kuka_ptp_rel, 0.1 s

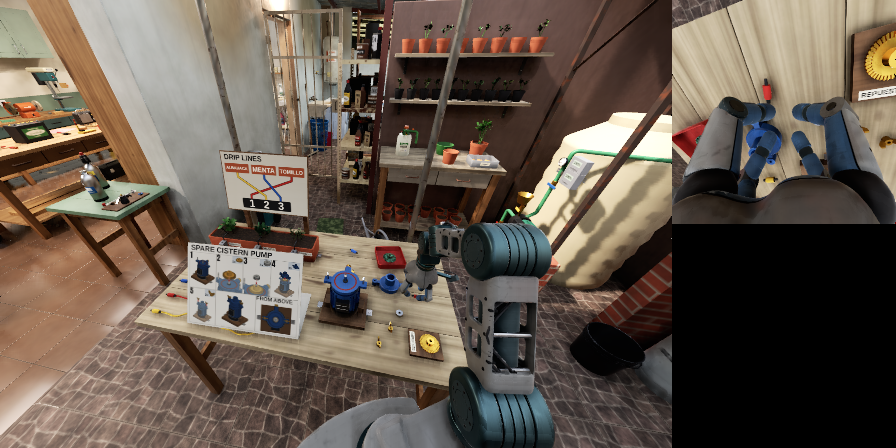R joints 90 -69 26 109 2 37 -114, 438 -324 90, 12 -7 -99, -3 100 -7, 38, tips 0 -29 157, 28 0 157, 0 29 158, -28 0 157. Torso joints 574. Base. Camera 23 134 783, 77 -27 -58, -33 -94 0

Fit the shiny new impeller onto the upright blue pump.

PTP_REL {A1 2.95, A2 -2.75, A3 -1.38, A4 2.22, A5 0.07, A6 0.53, A7 2.10}
GRIP(38.5)
